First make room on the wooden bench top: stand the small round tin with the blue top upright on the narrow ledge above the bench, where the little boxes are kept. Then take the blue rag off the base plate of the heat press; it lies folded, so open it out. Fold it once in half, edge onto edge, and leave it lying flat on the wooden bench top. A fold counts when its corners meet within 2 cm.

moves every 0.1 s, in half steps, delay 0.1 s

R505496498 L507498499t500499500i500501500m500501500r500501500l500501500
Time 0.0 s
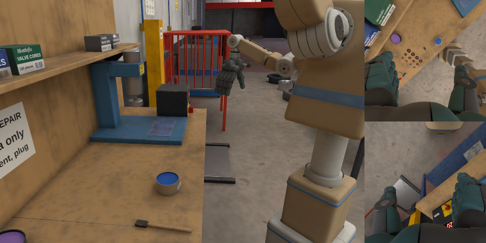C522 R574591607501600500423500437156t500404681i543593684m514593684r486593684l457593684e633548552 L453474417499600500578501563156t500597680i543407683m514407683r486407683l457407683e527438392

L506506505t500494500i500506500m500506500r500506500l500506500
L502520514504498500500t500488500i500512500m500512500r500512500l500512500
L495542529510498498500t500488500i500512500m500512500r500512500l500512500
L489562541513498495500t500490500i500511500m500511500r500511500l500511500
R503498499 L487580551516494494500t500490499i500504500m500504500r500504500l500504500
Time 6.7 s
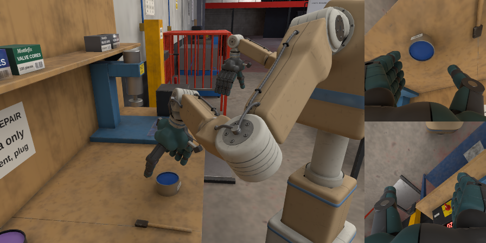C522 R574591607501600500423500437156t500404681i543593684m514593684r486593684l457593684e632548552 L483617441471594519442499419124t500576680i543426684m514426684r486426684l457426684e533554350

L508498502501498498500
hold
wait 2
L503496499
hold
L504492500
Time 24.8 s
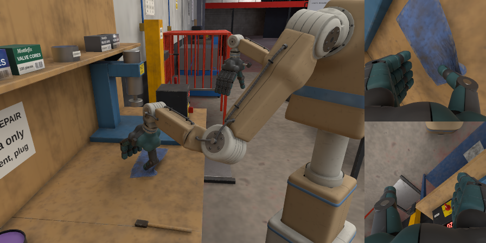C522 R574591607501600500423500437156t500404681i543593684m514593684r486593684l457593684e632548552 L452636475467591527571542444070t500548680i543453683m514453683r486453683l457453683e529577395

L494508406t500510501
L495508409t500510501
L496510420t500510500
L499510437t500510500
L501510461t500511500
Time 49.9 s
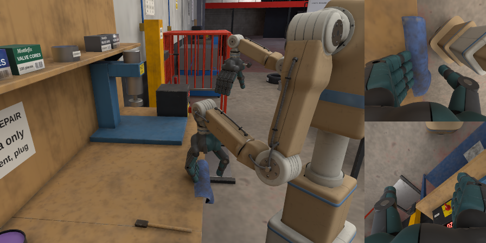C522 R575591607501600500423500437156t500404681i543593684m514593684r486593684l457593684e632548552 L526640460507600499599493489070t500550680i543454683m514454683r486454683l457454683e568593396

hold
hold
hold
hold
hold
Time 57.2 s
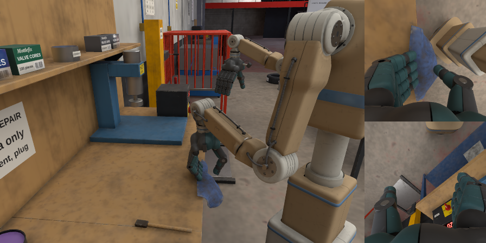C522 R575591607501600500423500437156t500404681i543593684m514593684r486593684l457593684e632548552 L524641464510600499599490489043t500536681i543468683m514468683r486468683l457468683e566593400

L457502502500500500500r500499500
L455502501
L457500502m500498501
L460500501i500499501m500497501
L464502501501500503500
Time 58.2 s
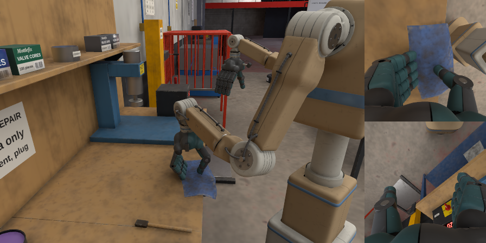C522 R575591607501600500423500437156t500404681i543593684m514593684r486593684l457593684e632548552 L508641465508600499599492488043t500536681i543467684m514467684r486467684l457467684e550589399

hold
Lm500497501
Ll500499500
hold
L511502496r500499500
L522502495
L538502494499498497500i500499500
L550500493
L555500491500500496500l500501500
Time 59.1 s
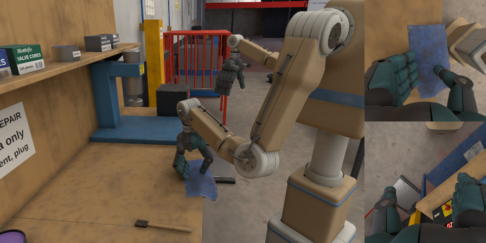C522 R574591607501600500423500437156t500404681i543593684m514593684r486593684l457593684e632548552 L512641465508600500599492489044t500536681i543466684m514466684r486466684l457466684e554590399

L557502492m500499500
L550502493i500501500r500501500
L540502495497500496500
L524502496
Li500501500m500499500l500502500
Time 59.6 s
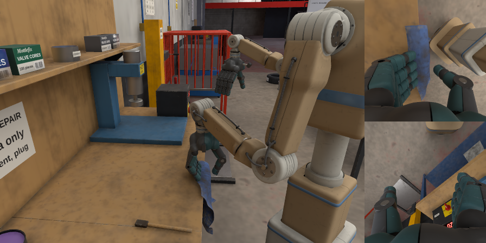C522 R575591607501600500423500437156t500404681i543593684m514593684r486593684l457593684e632548552 L525640463509600499599491489044t500536681i543466684m514466684r486466684l457466684e567594399

Lm500499500r500502500l500501500
Li500502500m500500499
Lm500500499
Lm500499500
Lm500499500
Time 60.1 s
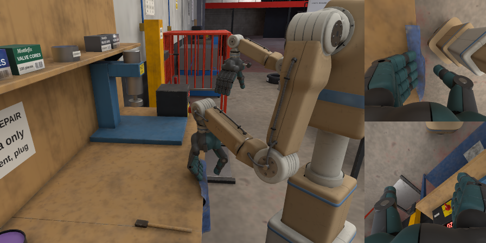C522 R574591607501600500423500437156t500404681i543593684m514593684r486593684l457593684e632548552 L526641464510600499599490489043t500536681i543467684m514467684r486467684l457467684e568594400

Lm500499500r500501500
Li500501500
hold
hold
hold
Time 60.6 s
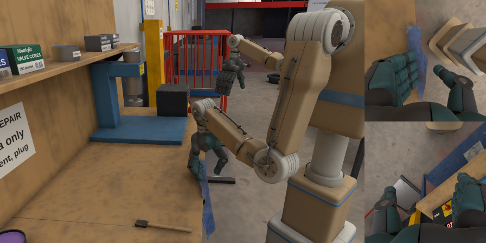C522 R574591607501600500423500437156t500404681i543593684m514593684r486593684l457593684e632548552 L526641464510600499599490489043t500536681i543467684m514467684r486467684l457467684e568594400

Lm500499500
hold
hold
hold
hold
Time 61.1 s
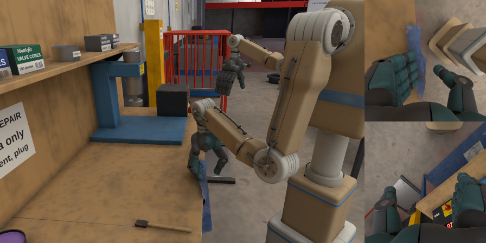C522 R575591607501600500423500437156t500404681i543593684m514593684r486593684l457593684e632548552 L526641464510600499599490489043t500536681i543467684m514467684r486467684l457467684e568594400

hold
hold
hold
hold
hold
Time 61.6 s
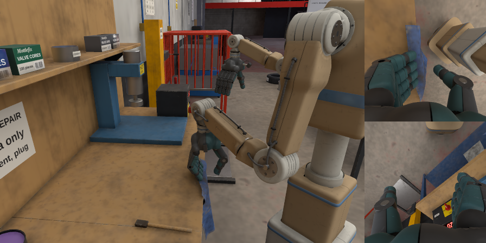C522 R575591607501600500423500437156t500404681i543593684m514593684r486593684l457593684e632548552 L526641464510600499599490489043t500536681i543467684m514467684r486467684l457467684e568594400

hold
hold
hold
Ll500501500
hold
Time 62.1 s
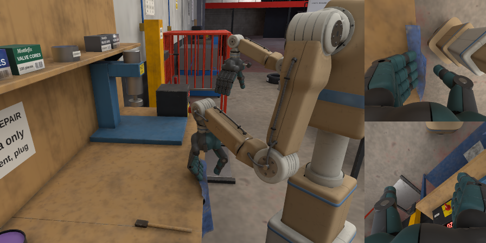C522 R575591607501600500423500437156t500404681i543593684m514593684r486593684l457593684e632548552 L526641464510600499599490489043t500536681i543467684m514467684r486467684l457467684e568594400

hold
hold
hold
hold
hold
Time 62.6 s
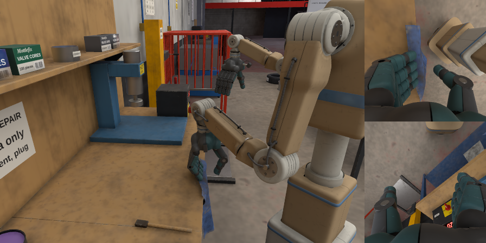C522 R574591607501600500423500437156t500404681i543593684m514593684r486593684l457593684e632548552 L526641464510600499599490489043t500536681i543467683m514467683r486467684l457467684e568594400

hold
hold
hold
hold
L502502496
L490502502500500500500
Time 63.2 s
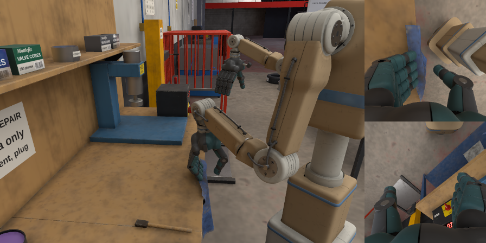C522 R574591607501600500423500437156t500404681i543593684m514593684r486593684l457593684e632548552 L526641464510600499599490489043t500536681i543467683m514467683r486467684l457467684e568594400

L477502507499500502500
L466502510501500503500m500499500
L460502514501500503500m500498500l500499500
L455502516
L451500519499500502500m500496501
